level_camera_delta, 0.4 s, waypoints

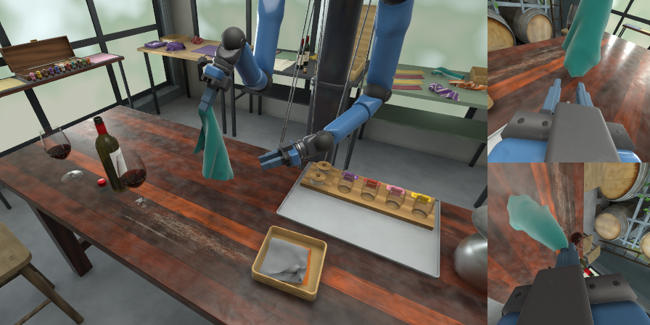R -129 367 805, -43 81 -40, -35 -56 -75, 2. L 64 577 791, -94 31 -13, -14 -1 99, 31. Base. Camera 724, -1 59 81, 100 1 0

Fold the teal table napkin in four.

R496501506517502509502 L500500500 B500500500
